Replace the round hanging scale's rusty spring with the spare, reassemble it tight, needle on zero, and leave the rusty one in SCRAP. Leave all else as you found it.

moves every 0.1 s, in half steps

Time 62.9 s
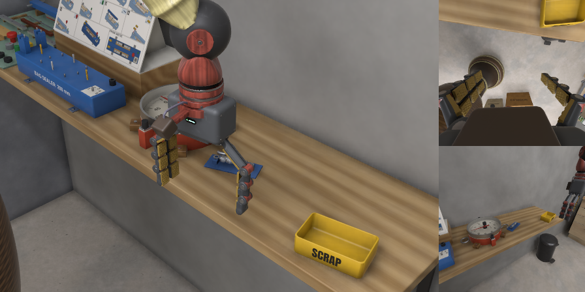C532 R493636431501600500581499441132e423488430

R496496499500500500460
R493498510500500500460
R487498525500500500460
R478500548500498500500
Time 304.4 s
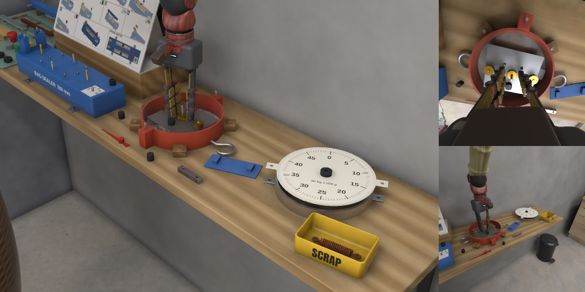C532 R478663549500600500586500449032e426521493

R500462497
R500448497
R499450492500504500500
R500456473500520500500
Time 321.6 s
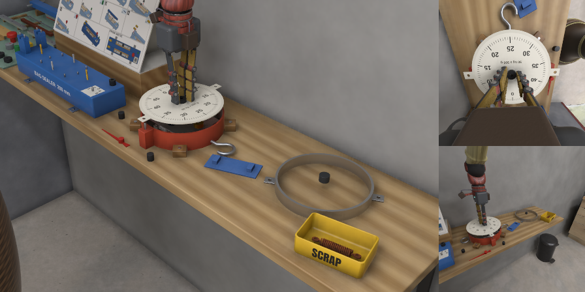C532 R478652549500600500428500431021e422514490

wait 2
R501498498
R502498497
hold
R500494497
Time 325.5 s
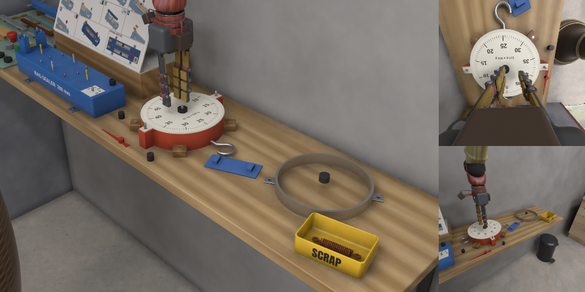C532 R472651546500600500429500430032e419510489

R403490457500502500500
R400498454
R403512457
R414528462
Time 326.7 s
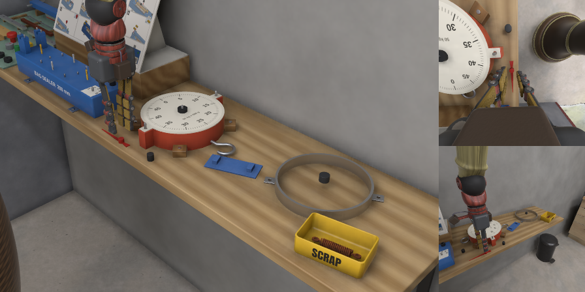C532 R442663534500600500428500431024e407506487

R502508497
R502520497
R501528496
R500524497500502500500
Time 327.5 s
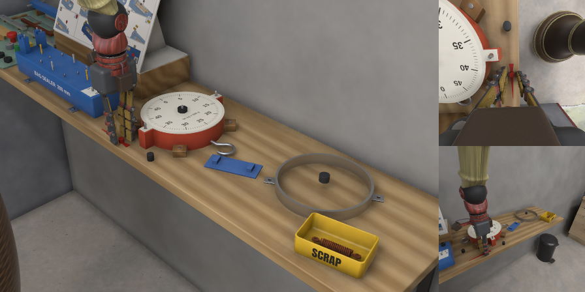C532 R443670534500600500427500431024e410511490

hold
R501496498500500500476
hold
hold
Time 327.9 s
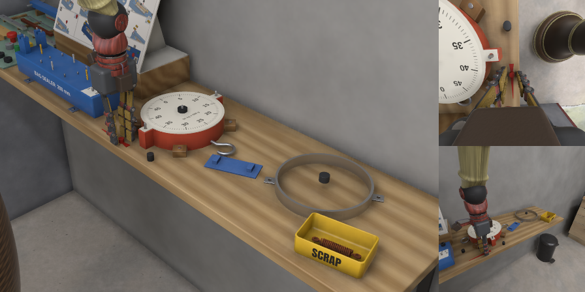C532 R443670534500600500427500431023e410511490

hold
hold
hold
hold
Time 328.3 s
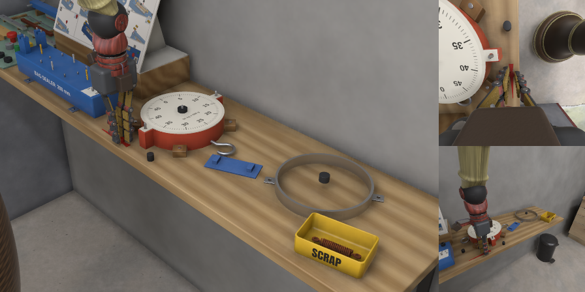C532 R443670534500600500427500431012e410511490

R500496497
hold
hold
hold
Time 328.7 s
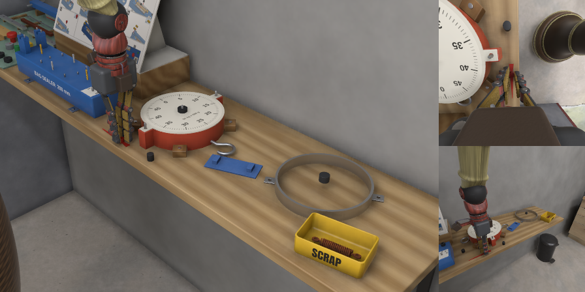C532 R443670534500600500427500431011e410511490

hold
R500480497
R502460497
R510434502
R521420505500498500500
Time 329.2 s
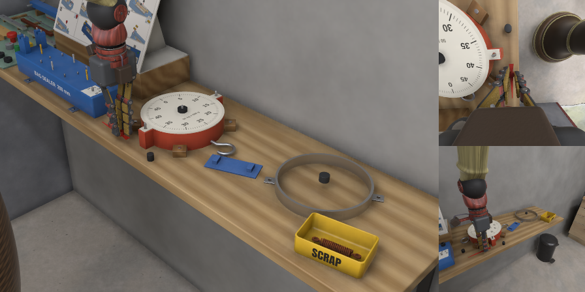C532 R443663534500600500427500431011e408506487

R543418518
R567434527
R587460536
R596482540
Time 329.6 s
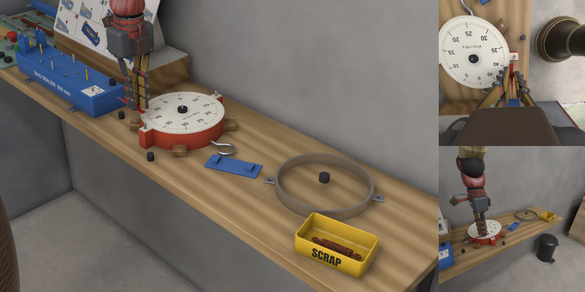C532 R455650539500600500428500431011e410503485

R593496538500498500500
R587498536
R571500528
R554504521
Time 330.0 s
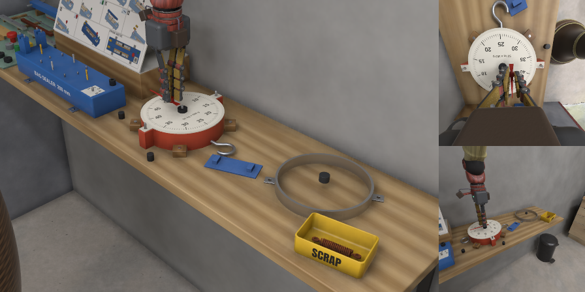C532 R473650547499600499429499430011e420511489

R531508512
R514510505
R504504501
hold
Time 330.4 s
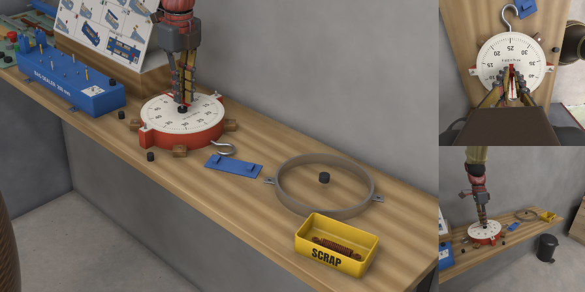C532 R478652549500600500429500430011e423514490

hold
hold
R498498499
R498500499
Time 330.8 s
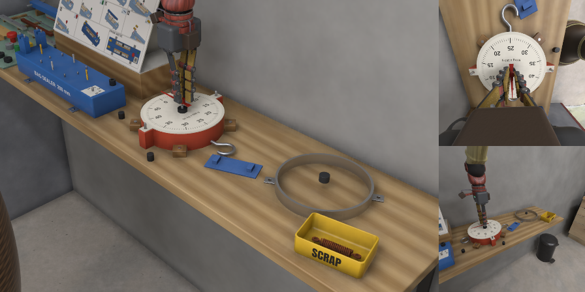C532 R478652549500600500429500430011e423514490

R498502499500498500500
R498504499
R498506499
R500508497
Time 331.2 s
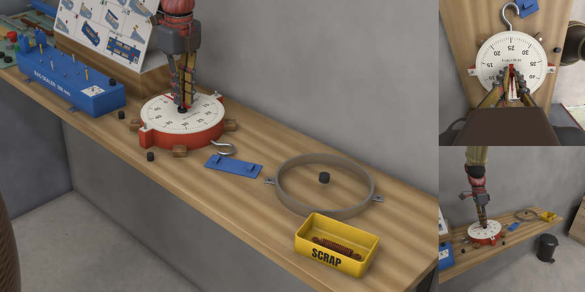C532 R478654549500600500429500429011e423515491

R498510496
R498508496
hold
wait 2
R498504499
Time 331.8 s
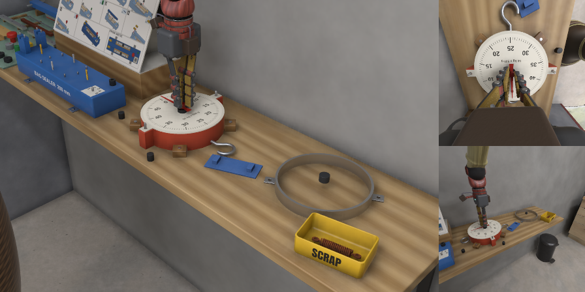C532 R478655549500600500429500429011e423516491

R498510499
R498516499
R500520497
R500520497
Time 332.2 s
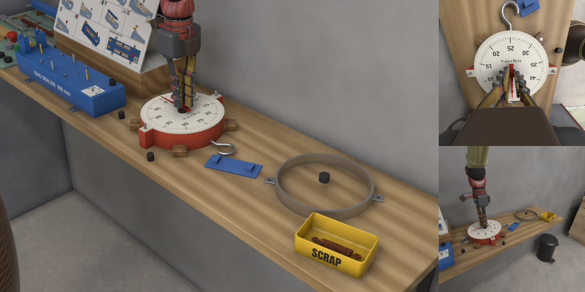C532 R478656549500600500429500429011e424517492

hold
hold
R500514497
R500508497
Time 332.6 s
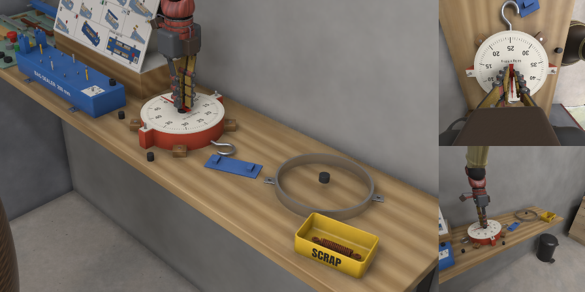C532 R478656549500600500429500429011e424517492

R500500497
R500496497
R500494497
hold
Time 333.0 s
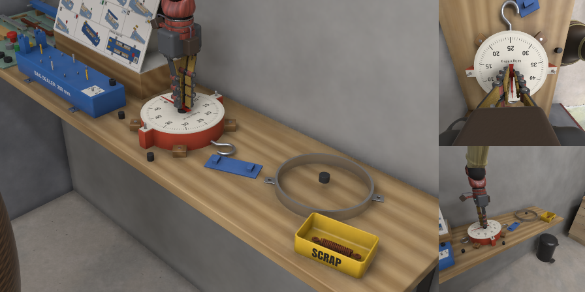C532 R478656549500600499429499429011e424517492

hold
hold
hold
R498494499501500498513
hold
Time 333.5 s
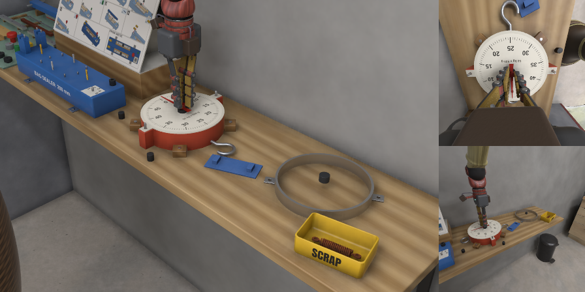C532 R478656549500600500429500429011e424516491

hold
R498494499500500500500
hold
hold
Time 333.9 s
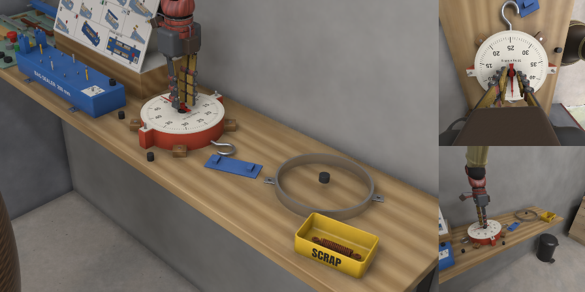C532 R478655549500600500429500429024e423516491

R500498497
hold
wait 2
R500484497
R501474496
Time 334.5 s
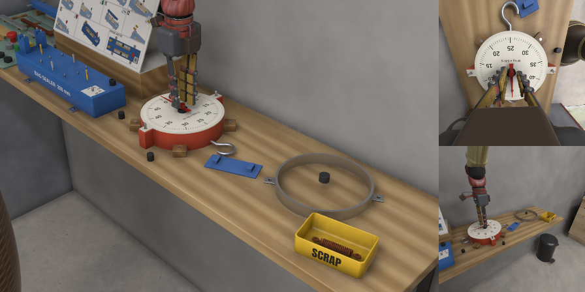C532 R478654549500600500429500429024e423516491

R510470490
R523478477500504500508
R546486462500510500500
R565492445500518500500
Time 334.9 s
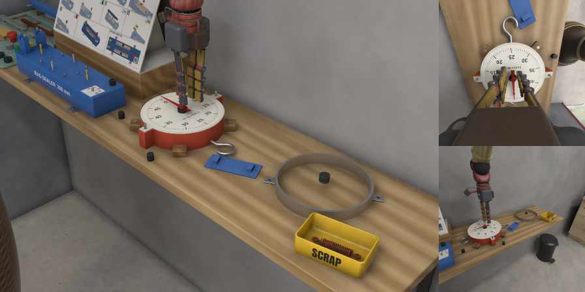C532 R484650543500600500426500433025e425514488

R577494435500528500500
R583494431500534500500
R582496428500538500500
R582500428498540499500
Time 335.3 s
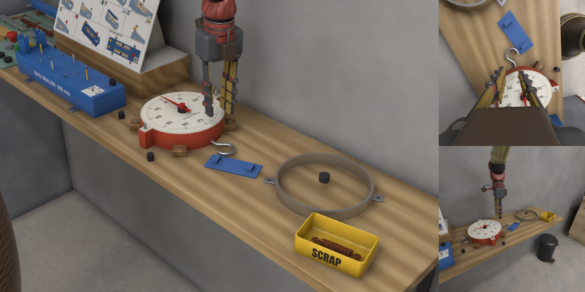C532 R502650529499600500412499453032e433515481

R581498430500540497500
R581496430500538497500
R581496430500538497500
R583498431498540499500
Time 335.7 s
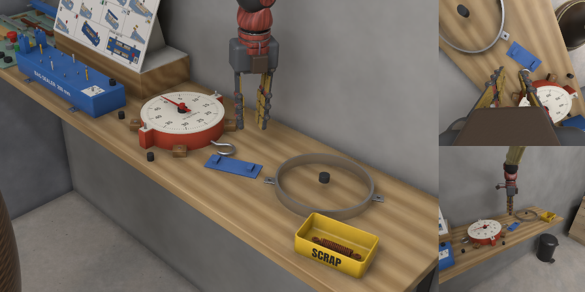C532 R519650515500600500402500479032e442519474

R580498431500540500500
R581498433500540500500
R581498430500538497500
R581496430500538497500
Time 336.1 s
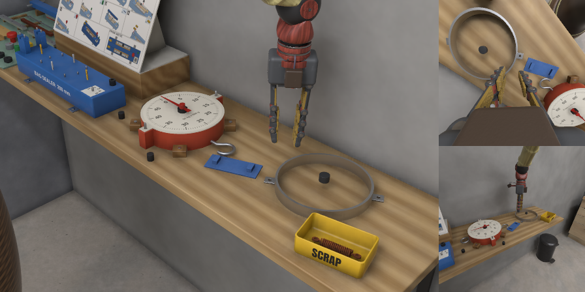C532 R537651500499600500400499507032e452526466

R579498433500536497500
R574502437498530499500
R561510448498520499500
R548516460498512499500
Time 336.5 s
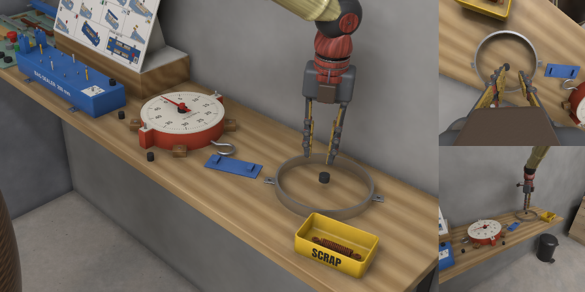C532 R551652488499600500404499526032e460535460

R526518477500506497500
R507516490
R497508498
hold
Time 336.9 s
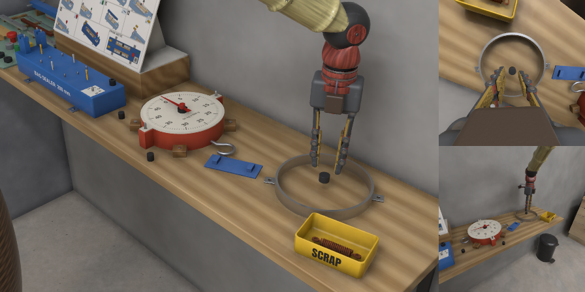C532 R554656486500600500404500528032e463540459

hold
hold
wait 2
R494494501
hold
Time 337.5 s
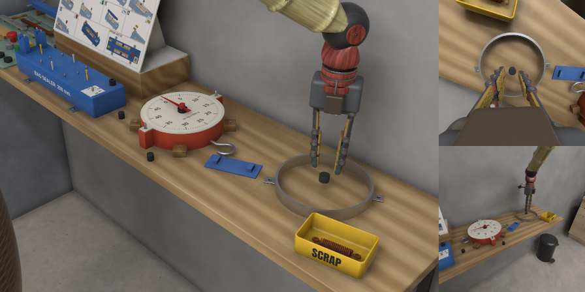C532 R554656486500600500404500528032e463539459

hold
hold
R496510499
R494520501
R494528501
